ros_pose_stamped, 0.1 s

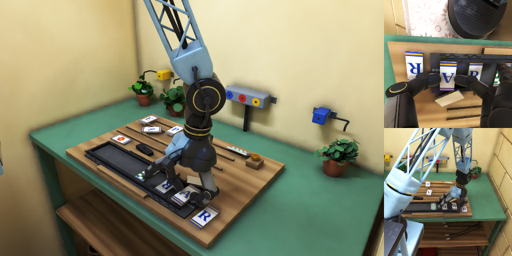R 529 -227 863, -10 10 -99, -28 95 12, 27, tips 0 -27 158, 30 114 165, 0 23 161, -30 115 165. Camera 231 -704 1330, 49 75 -45, 84 -55 1
pose: {position: {x: 0.5293, y: -0.2275, z: 0.8630}, orientation: {x: 0.143, y: -0.987, z: -0.056, w: 0.042}}
gripper: {position: 0.0269}
thumb: {thumb_x: 0.0000, thumb_y: -0.0269, thumb_z: 0.1582}
index: {index_x: 0.0303, index_y: 0.1136, index_z: 0.1653}
middle: {middle_x: 0.0000, middle_y: 0.0233, middle_z: 0.1606}
ring: {ring_x: -0.0303, ring_y: 0.1145, ring_z: 0.1652}

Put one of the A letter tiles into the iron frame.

pose: {position: {x: 0.5310, y: -0.2259, z: 0.8599}, orientation: {x: 0.144, y: -0.987, z: -0.058, w: 0.032}}
gripper: {position: 0.0246}
thumb: {thumb_x: 0.0000, thumb_y: -0.0259, thumb_z: 0.1582}
index: {index_x: 0.0303, index_y: 0.1132, index_z: 0.1654}
middle: {middle_x: 0.0000, middle_y: 0.0223, middle_z: 0.1606}
ring: {ring_x: -0.0303, ring_y: 0.1143, ring_z: 0.1654}
